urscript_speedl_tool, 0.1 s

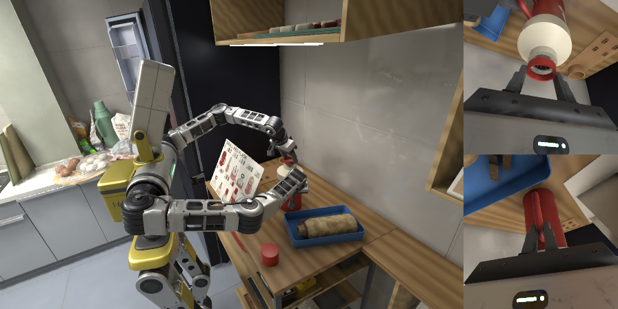R 193 668 862, 6 79 61, -99 -1 10, 14. L 205 539 952, 37 90 24, -55 0 83, 54. Base. Camera 1630, -5 46 89, 99 12 0

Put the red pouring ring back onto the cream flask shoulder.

speedl(in_tool([0.000, 0.000, 0.000, 0.00, 0.00, 0.00]), a=5) # right
rq_move(253) # right
speedl(in_tool([0.015, 0.003, 0.034, 0.00, 0.00, 0.00]), a=5) # left
rq_move(153) # left
set_base([0.000, 0.000, 0.00])
